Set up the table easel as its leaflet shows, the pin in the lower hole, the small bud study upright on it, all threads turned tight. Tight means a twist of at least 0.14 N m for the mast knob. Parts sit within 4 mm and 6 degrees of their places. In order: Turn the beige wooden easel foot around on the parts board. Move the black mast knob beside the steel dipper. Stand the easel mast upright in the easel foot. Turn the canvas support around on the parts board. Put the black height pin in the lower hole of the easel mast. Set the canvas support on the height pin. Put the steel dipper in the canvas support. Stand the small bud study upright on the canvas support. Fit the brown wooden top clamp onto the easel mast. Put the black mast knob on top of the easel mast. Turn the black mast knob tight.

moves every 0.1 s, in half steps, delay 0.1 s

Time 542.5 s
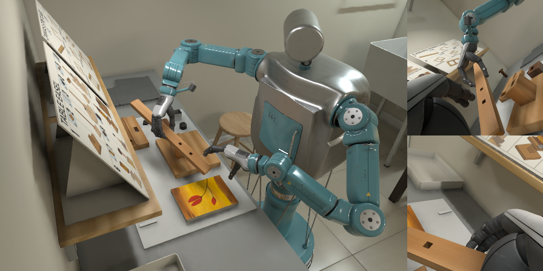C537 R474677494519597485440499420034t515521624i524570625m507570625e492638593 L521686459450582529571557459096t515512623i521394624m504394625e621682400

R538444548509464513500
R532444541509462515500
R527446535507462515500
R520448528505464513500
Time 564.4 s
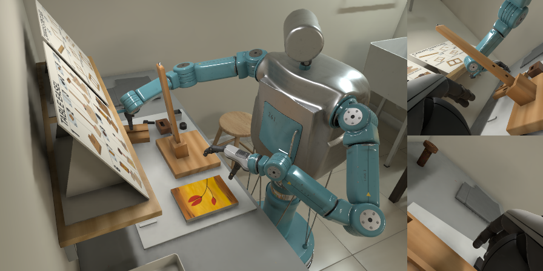C537 R429704548500599516481485597039t515508625i515581625m506544574e487654564 L521686459450582529571557459096t515512623i521394624m504394625e621682400

R521512572489516467500t500510500i500495500e501486530
R519520572489516469500t500501500i500496500
R520526570489516471500t501514497i502483496m500500498
R517526558490514475500t500501500i500499500m500499500
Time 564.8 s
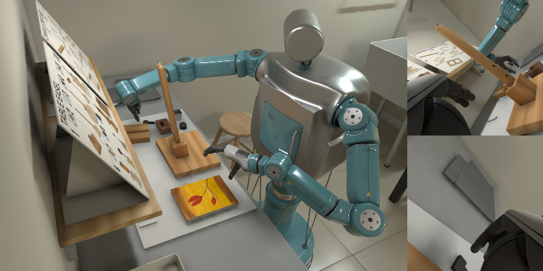C537 R434707563525597507490495599025t515518625i515573625m506544574e487651570 L521686459450582529571557459096t515512623i521394624m504394625e621682400

R512520543494510481500t500508499i500494499m500500499
R508510523t499496501i499509502m500500501
R503504506
R500500500500500500500
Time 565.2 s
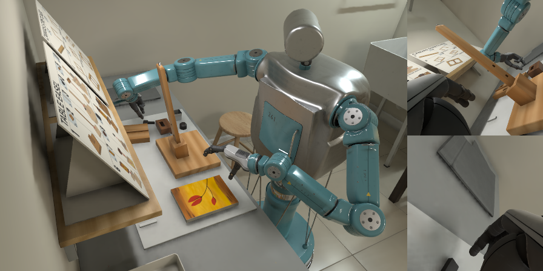C537 R437710571536593501496500600018t515523624i516569625m506543574e487652571 L521686459450582529571557459096t515512623i521394624m504394625e621682400

hold
hold
R502514500
R504528500
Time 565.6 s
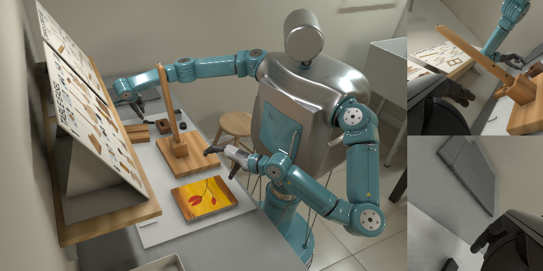C537 R436710571536593501496500600022t515521624i515573626m506543574e487652571 L521686459450582529571557459096t515512623i521394624m504394625e621682400

R506538499
R506538499
R506534499
R504528500
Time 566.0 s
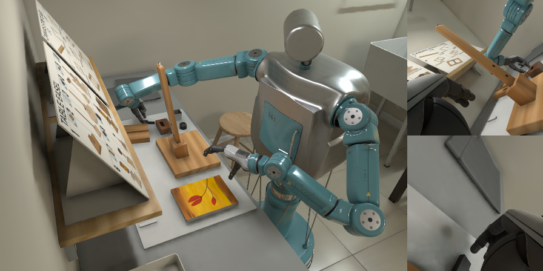C537 R438718570536593501496500600022t515521624i515573626m506543574e488655570 L521686459450582529571557459096t515512623i521394624m504394625e621682400

R504518500
hold
hold
Rt501504500i500497500
R502508500t501506500i500495500
